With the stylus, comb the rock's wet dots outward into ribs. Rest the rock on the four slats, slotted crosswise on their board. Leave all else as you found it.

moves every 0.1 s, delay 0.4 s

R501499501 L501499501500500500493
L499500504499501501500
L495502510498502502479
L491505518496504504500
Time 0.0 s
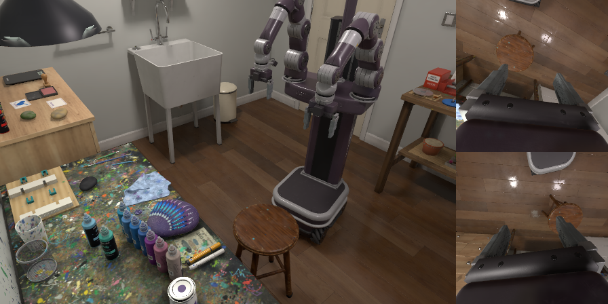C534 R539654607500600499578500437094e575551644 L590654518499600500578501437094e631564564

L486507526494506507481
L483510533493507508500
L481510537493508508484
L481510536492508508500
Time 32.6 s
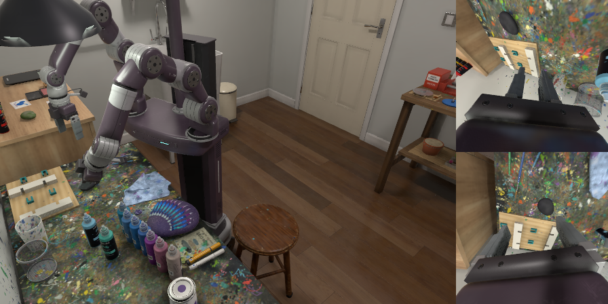C534 R346653509500600499585500447094e383550550 L374666453440576525521544413030e442570475

B538499487
B528499491
B516499495
B505500495
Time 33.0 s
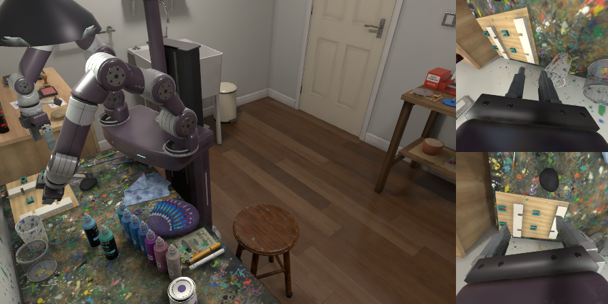C534 R329653494500600500582500443094e369550532 L354666435442576528516545412030e422569453

B500502485
B500504469
B500505453
B501506442
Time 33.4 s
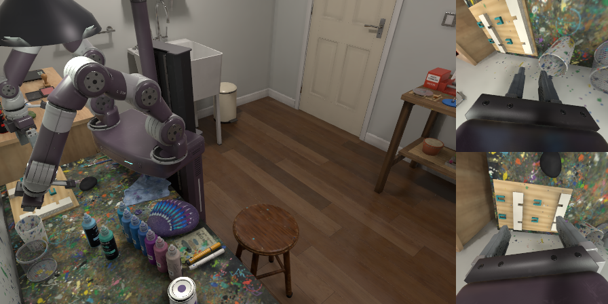C534 R322653488500600500580500441094e362550524 L346666429443576530514545412030e413569444

B502506435
B502507433
B501506438
B500505447
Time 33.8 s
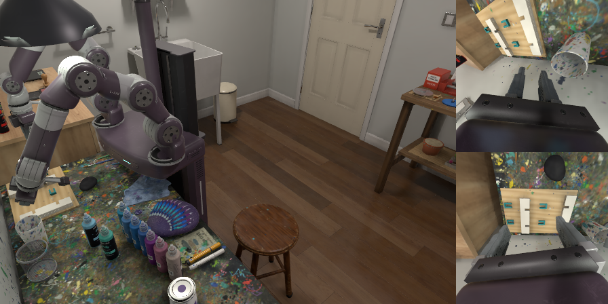C534 R321653498500600500574500432094e363550528 L339666437446576535504545411030e407570443

B500504461
B501503478
hold
hold
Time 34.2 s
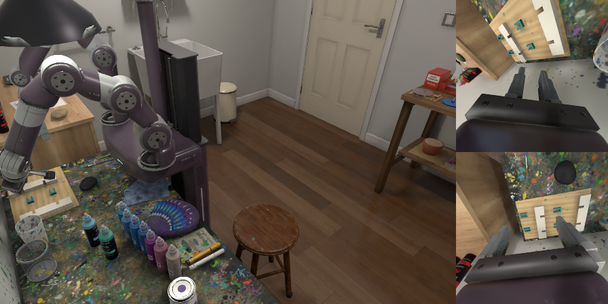C534 R320653515500600500560500420094e367550537 L326666452453576545487544411030e395570445

hold
hold
hold
hold
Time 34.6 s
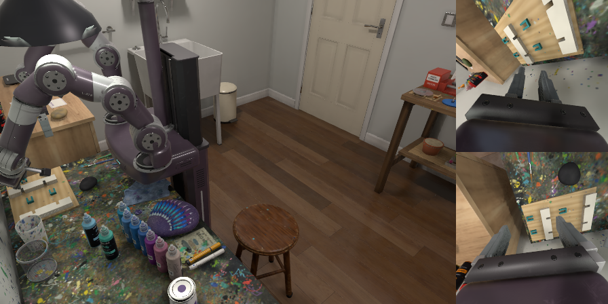C534 R321653520500600500555500416094e369550540 L323666456456576547482544412030e390570446

hold
R500508496500500500495 L499497505503499499500
R499518492500499500485 L497495512506499498500
R498530487 L494493519509498496500
R497540483500498500490 L491491524511498494500
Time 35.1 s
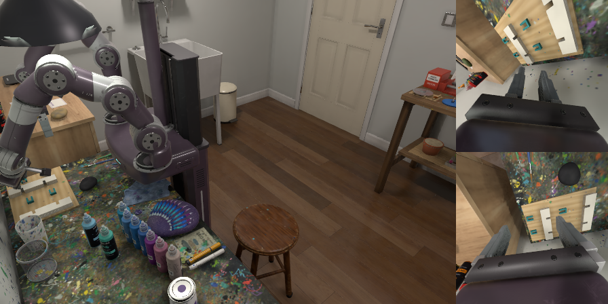C534 R321653520499600500555500417094e369550540 L323666456456576547483544412030e390570446

R497546480 L490490525513498494500
R496548478500498500489 L491490525513498494500
R497547479499498501500 L494491520510498495500
R497544480499498501496 L496493515507499496500
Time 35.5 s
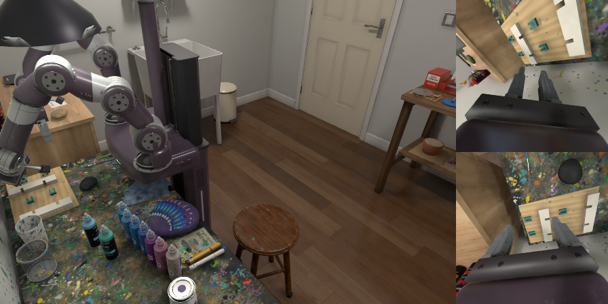C534 R320661516500600500556500417079e363553536 L321664461458574553486552416030e388570447

R498534484499498501500
R499523489 L501498502502500500500
R500512495
hold
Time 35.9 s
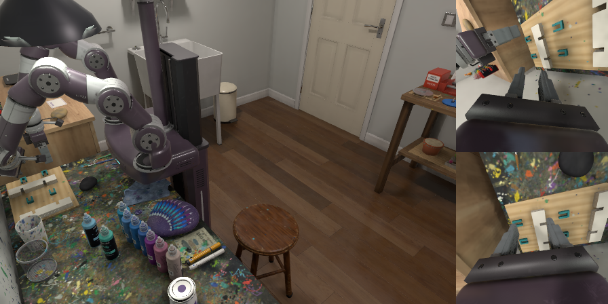C534 R318681507501600501558500419058e348563524 L317661471462568563493566426030e385572449

hold
hold
R501507500
R501515500
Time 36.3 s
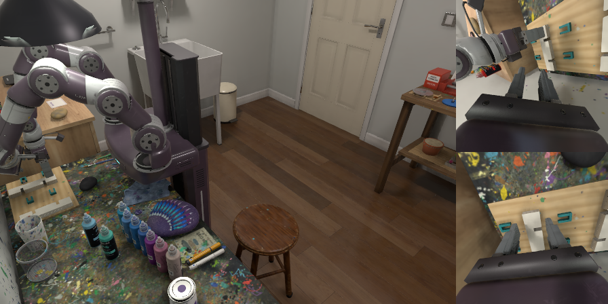C534 R317692502500600500560500420054e341572518 L317660473463566566495569428030e384573449

R501519500
R501517501
R501510501 L501499501
hold
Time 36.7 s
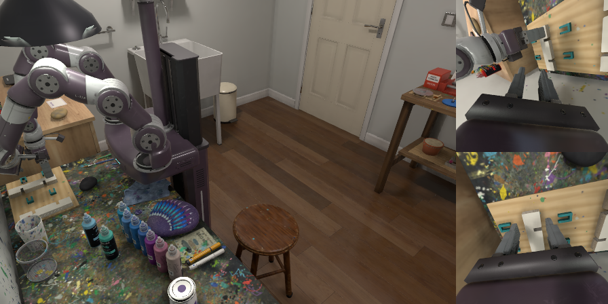C534 R317694502500600500560500420054e341572517 L317660473463565566495569428030e384573449

hold
R501499500500500500481
hold
hold
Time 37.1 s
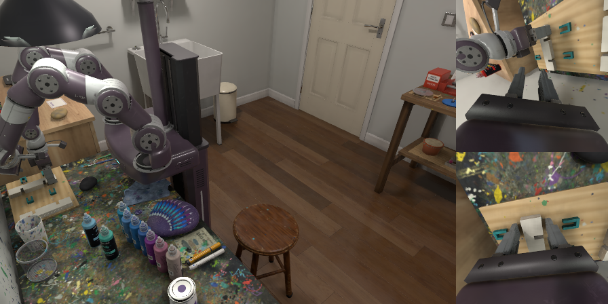C534 R317701502500600500560500420054e337578515 L317660473463565566495569428030e384573449

R501499500500500500492
R501498500
R501490500
R501481501 L500499501
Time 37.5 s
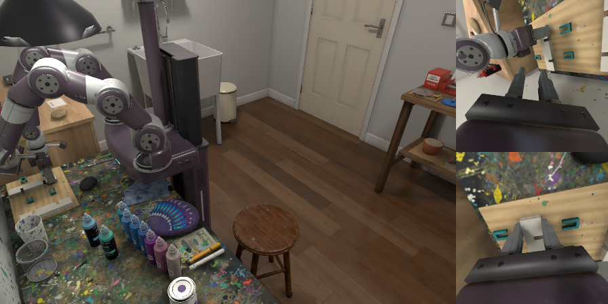C534 R317701502500600500560500420040e337578515 L317660473463565566495569428030e384573450

R500471501498502500500 L498500505
R499467502495504500500 L495501511
R497473505490506500500 L490503520
R495482507486509500500 L486504527
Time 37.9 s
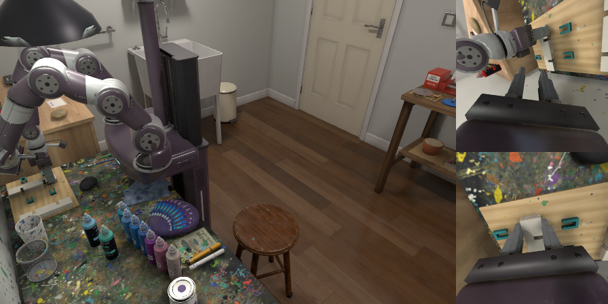C534 R317699502500600500560500420039e338577515 L317660473463565566495569428030e384573450

R494488507485510499500 L484504530
R494489507484511499500 L485504528
R495489507484510499500 L489503522
R495489506484510499500 L493502515
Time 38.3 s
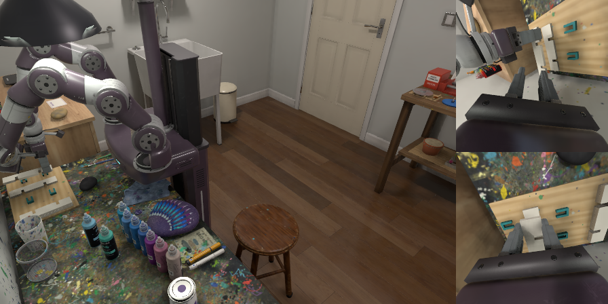C534 R316687503499600492555494417039e344568523 L314660477463565566495569428030e382574452

R496489505484510498500 L497500508
R498489503484510497500
R501490499484509496500
R504492495484509496500 L501499499
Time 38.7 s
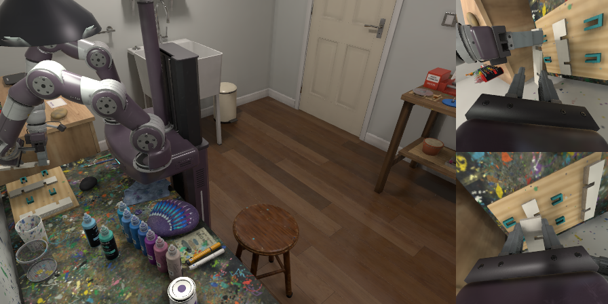C534 R314683506498596472543476413039e347567534 L308662488464566566495569428030e378577458

R508494492484509495500
R510495490485508495500
R509495491487506496500
R507496493490505497500
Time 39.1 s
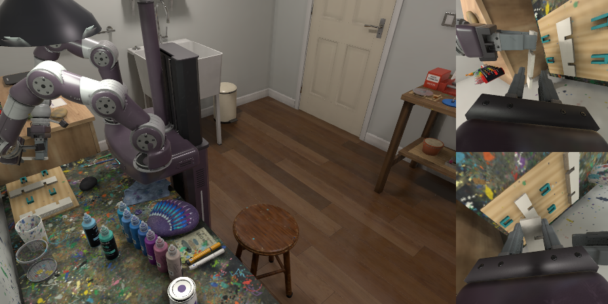C534 R312678508497586448528451417039e348569542 L306663491463565566495569428030e377578459

R505498496494503498500
hold
hold
hold
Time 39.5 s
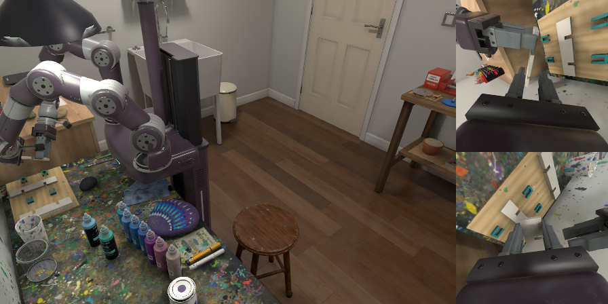C534 R315676504495573432514433427039e348572545 L306663491463565566495569428030e377578459

hold
hold
L502499499
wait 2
L502499500
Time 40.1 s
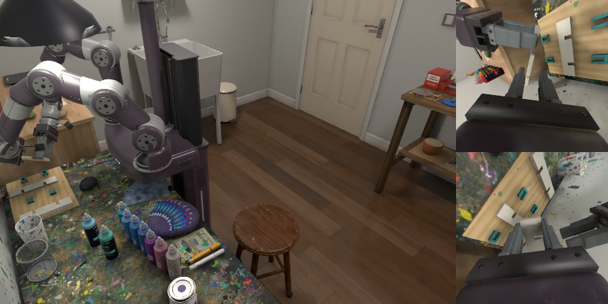C534 R316676503495569428511429431039e347573546 L306663491463565566495569428030e377578459

hold
L501500501
L498504507
L494509515
L491513520
L491514521
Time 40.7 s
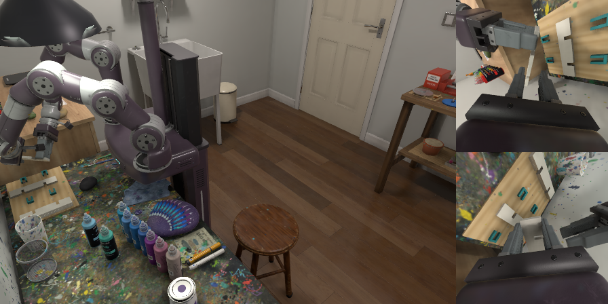C534 R316676503495569428511429431039e347573546 L306663491463565566495569428030e377578459

L492514518
L494511514
L497506508501500501500
hold
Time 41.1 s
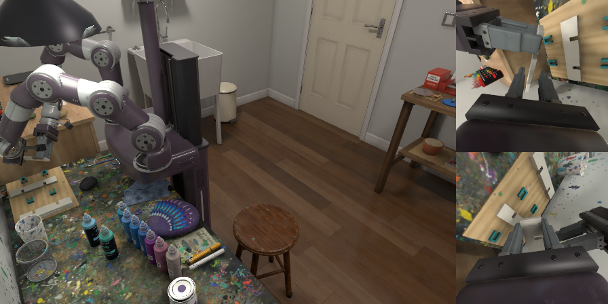C534 R316676503495569428511429431039e348573546 L304667496463565566495569428030e374581462

hold
L501498499500500500470
hold
hold
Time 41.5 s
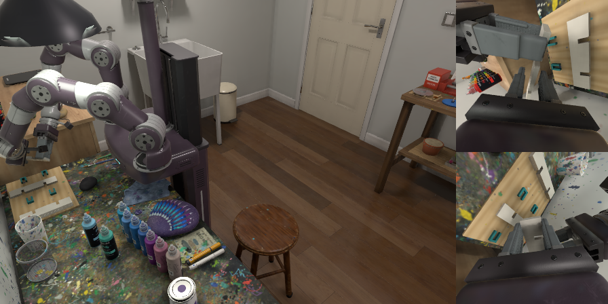C534 R316676503495569428511429431039e348573546 L300672503463565567494570429030e371586465

hold
R501500499500500501523
hold
L502499500
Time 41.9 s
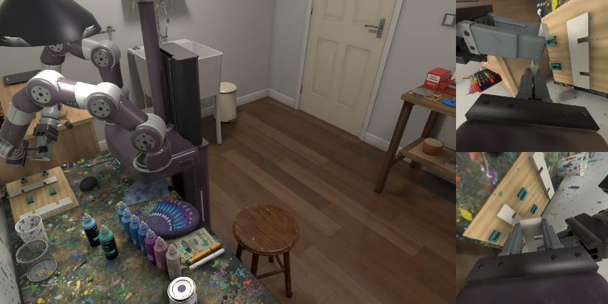C534 R316676503495569428511429431039e348573546 L300672502463565567494570429008e371586465

hold
hold
hold
hold
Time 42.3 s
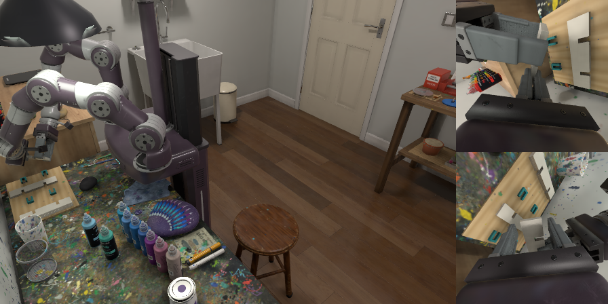C534 R316676503495569428512429431062e347573546 L300672502463565567494570429008e371586465

hold
L501500499499501501500
L500503494497502502500
L499508487494504503500
L498513480491507504500
L499516475488509505500
L506516475487511505500
L515515478487511505500
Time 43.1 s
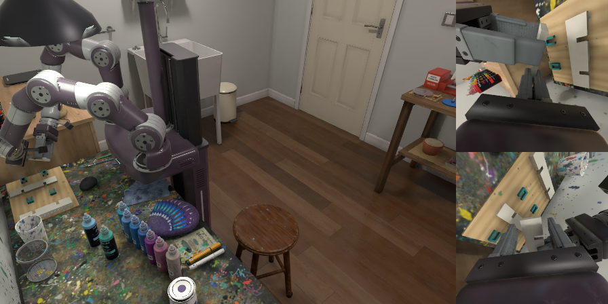C534 R316676503494569428512429431062e348573546 L300673502464566566493568427008e371586465

L523510486489509504500
R502498501 L530505493491507503500
R502496504502499500500 L537503498491508502500
R502493508503499501500 L542504500490509502500
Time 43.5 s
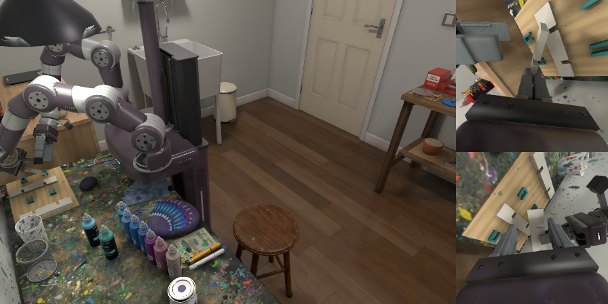C534 R316676503494569428512429431062e348573546 L300678493467572560481557420008e369589461

R502492511504498502500 L543505501489511502500
R502491511504498502500 L542505501489513502500
R502493509504498501500 L540504502488513502500
R501495506504498501497 L538504503488513502500
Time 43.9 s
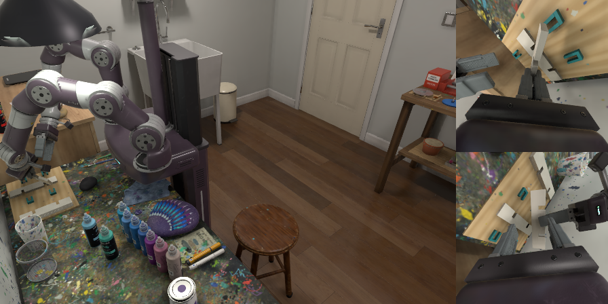C534 R316676504495570429512430430062e348572546 L312683488470580551466541416008e374584462

R502503502508496503500 L533503504489512501500
R502512497513493504500 L529501505491511501500
R502516494515492504500 L527500508490512501500
R501516494516492504500 L526501511489513500500
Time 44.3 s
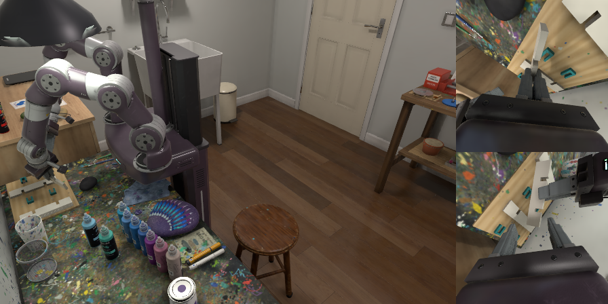C534 R317673508495573432515433427062e351569547 L327685488474586544452527417008e381577465

R501516495516491504500 L525500516489514500500
R501516495515491504500 L524500517490514500500
R502515495515491503497 L519500515492511500500
R502514495515490503500 L515500511494508499500
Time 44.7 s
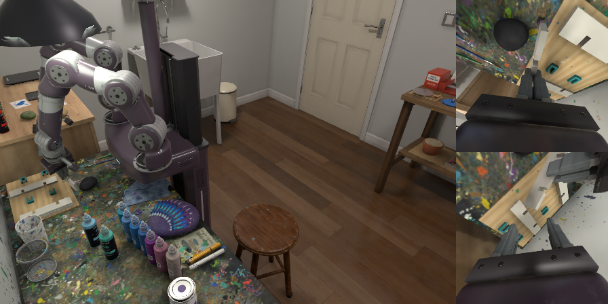C534 R317677508497583445525447419059e352568543 L341686491479592532436512424008e387573470

R501515495515490502500 L508499505497505499500
R500514495515490502500 L503499501
R501514495515490501500
R502514495514491500500
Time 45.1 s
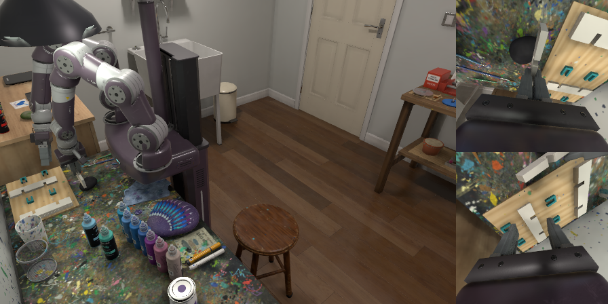C534 R317683506498593462537466414059e348568535 L350687497484596522423502436008e390569478

R501511496512493500500
R500508498509494501497e492506481 Le501500500
Re495503489
hold
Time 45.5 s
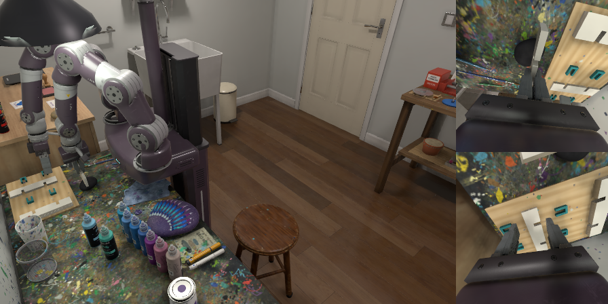C534 R317690504499599484551486415056e341570523 L353687499486597519420500441008e389568480

R501499500
R501499500500500500500
hold
hold
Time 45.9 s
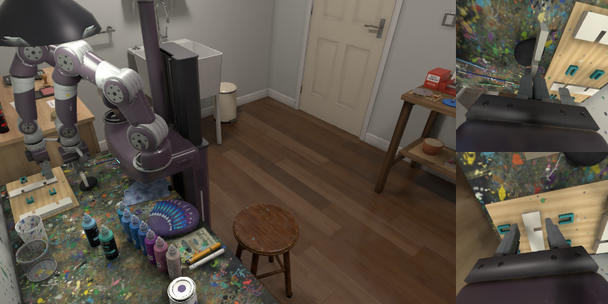C534 R317695502500600500560500420053e337572515 L353687499486597519420500441008e390568480

R501504500e501500500 Le497499501
R501509500
R501513500
R501515500
R501514500
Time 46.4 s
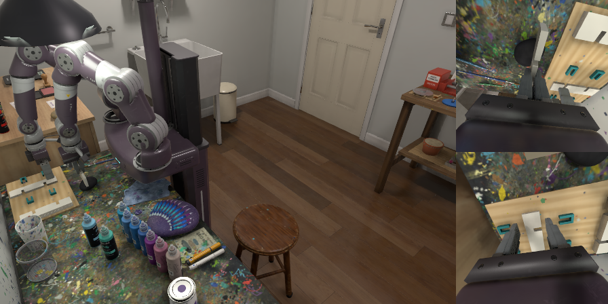C534 R317695502500600500560500420053e337572515 L352687499486597519420500440008e390568480

R501511500
R501506500
R501501500
hold
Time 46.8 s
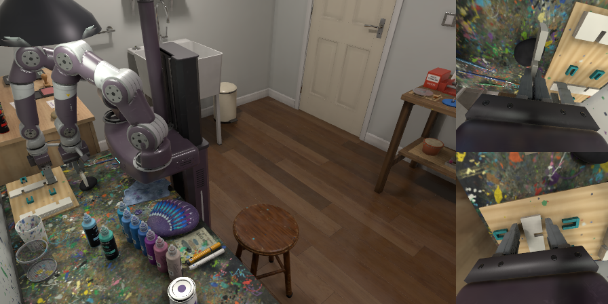C534 R317701502500600500560500420053e335577514 L352687499486597519420500440008e389568480

R501499500500500500481
hold
hold
hold
R501497500
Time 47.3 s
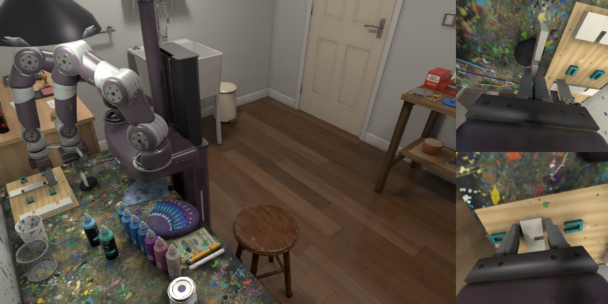C534 R317704502500600500560500420053e333579513 L352687499486597519420500440008e389568480

R501490500500500500492
R501481500
R500471501499501501500
R497463504497502501500 L500499500
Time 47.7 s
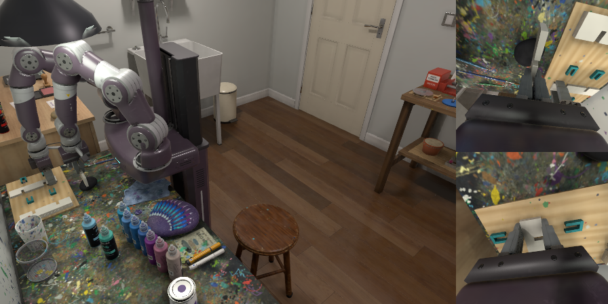C534 R317704502500600500560499420039e333579513 L352687499486597519420500440008e389568480

R491459510493505500500 L494497501
R486459515489508500500 L486495503
R484462517486510499500 L475493505
R485465516485511499500 L467491506
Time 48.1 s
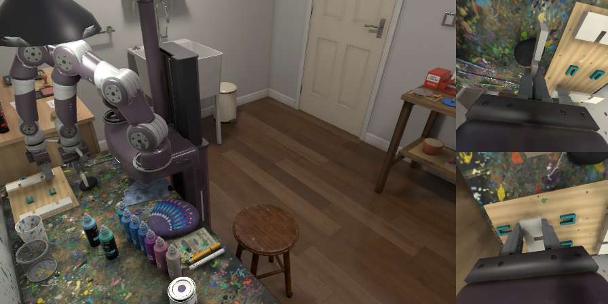C534 R317694503499600498559499419039e337573515 L352687499486597519420500440008e389568480

R487470513484511499504 L460491505501500501500
R490475511484511499500 L456494504
R494480508484511498500 L455500501
R495483506485510497500 L456506500501499502500
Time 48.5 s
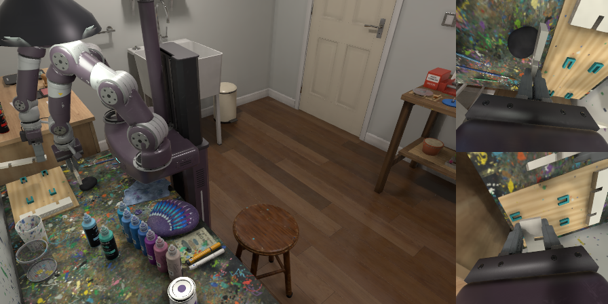C534 R311678509499598481549484414039e344562530 L344685500486597519420500441008e386568481

R496485506485510497500 L464512499
R497485506484510497500 L474516499
R498485505484509496500 L486517499
R498485505484508495500 L496515500
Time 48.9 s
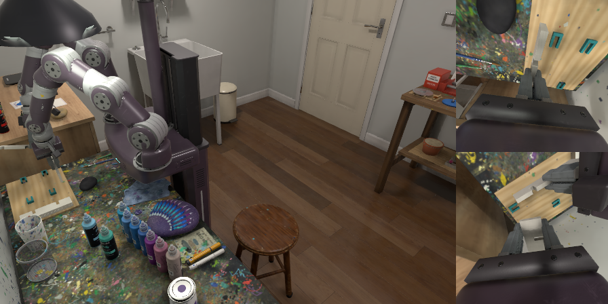C534 R306668513496591459534463414039e348558541 L325684501486597520419501441008e378574481

R498488505487507496500 L501509500
R498491503491505497500
R500495501495503498500
hold
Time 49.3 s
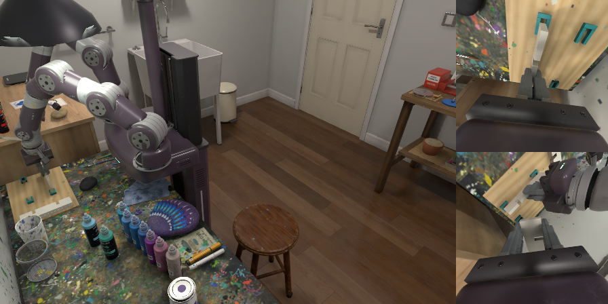C534 R305661516494580440519442421039e348559548 L315691501485597520420500440008e371584480

hold
hold
hold
L501499499502500500500
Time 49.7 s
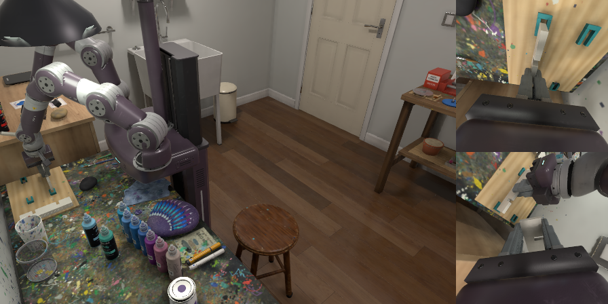C534 R304659517493572431512432427039e347560552 L315692501485597521420500440008e370585480

L501499499504500499500
L501499498504500498500
L501499498504500498500
L502500499503500500500
L502502499502500501500
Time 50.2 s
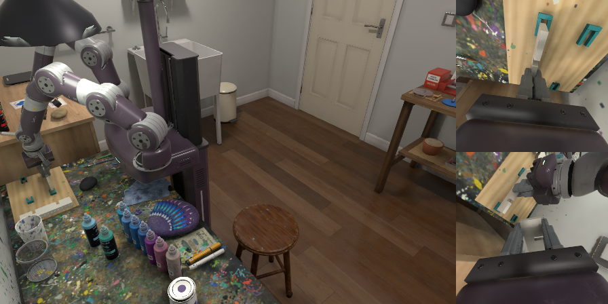C534 R304659517493572431512432427039e346560552 L315693501485596522420501440008e370585480

L502502499502500501500
L501502499502500501500
L501501499501501501500
L501501499501502501500
